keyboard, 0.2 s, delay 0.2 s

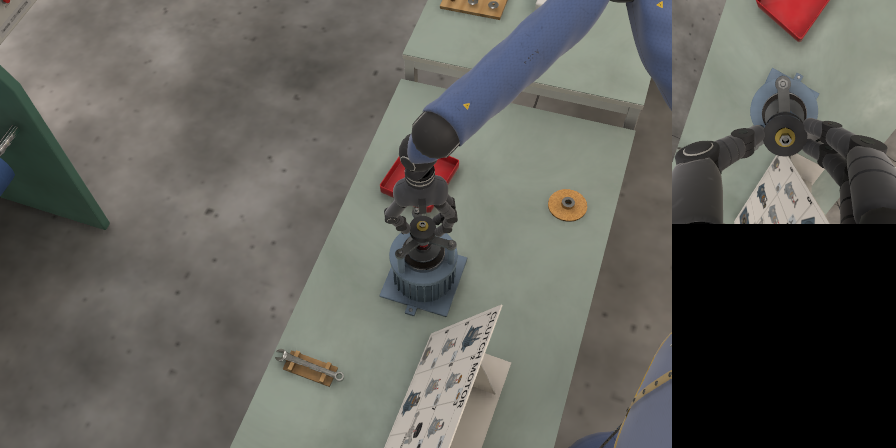R 34 1460 921, 1 100 0, 100 -1 4, 48, tips 0 -36 176, 15 34 178, -15 36 178. Base. Camera 1700, -9 84 54, 99 11 0

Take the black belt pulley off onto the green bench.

> x15
